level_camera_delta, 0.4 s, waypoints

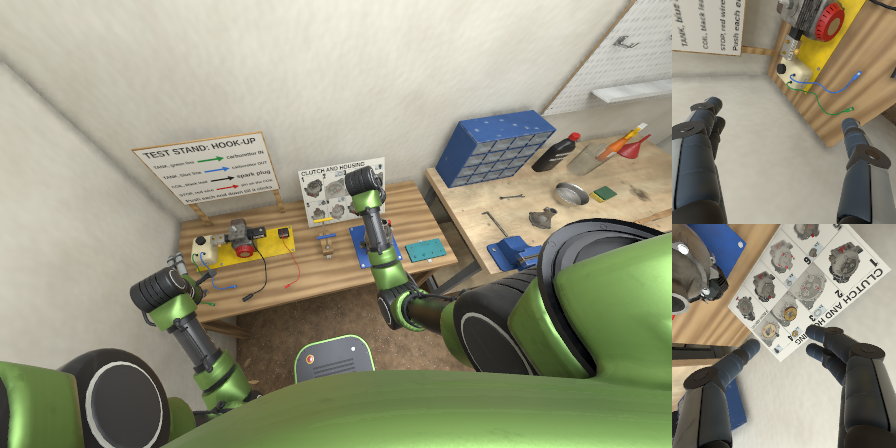R 109 663 548, -9 75 66, -84 -42 36, 51, tips 0 -36 146, 12 32 147, -12 32 147. L -457 686 234, -46 65 61, 39 76 -51, 126, tips 0 75 145, 12 -74 147, -12 -74 147. Base. Head -12 58. Camera 1834, 0 85 53, 100 0 0

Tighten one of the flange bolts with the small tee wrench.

R456498493532537568471t500521496i500483497m500483497 L500500500 B500500500
